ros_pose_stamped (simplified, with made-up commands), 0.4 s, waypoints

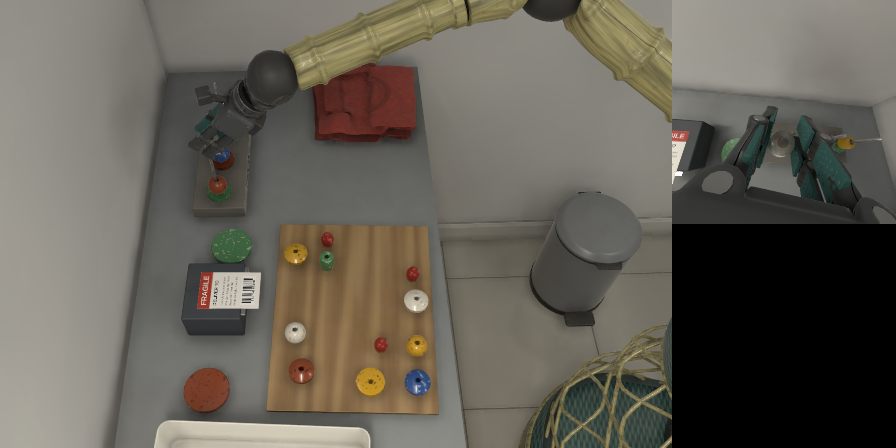R 1079 -184 241, 61 -1 -79, -2 -100 0, 29. Base. Camera 688 596 1234, 10 -54 -84, -98 -18 -1
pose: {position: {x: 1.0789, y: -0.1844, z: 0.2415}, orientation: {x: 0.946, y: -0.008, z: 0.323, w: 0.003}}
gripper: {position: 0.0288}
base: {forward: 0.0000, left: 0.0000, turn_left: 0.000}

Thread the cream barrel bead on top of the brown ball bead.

pose: {position: {x: 1.0996, y: -0.2031, z: 0.2490}, orientation: {x: 0.946, y: -0.012, z: 0.323, w: 0.003}}
gripper: {position: 0.0240}
base: {forward: 0.0006, left: 0.0000, turn_left: 0.000}
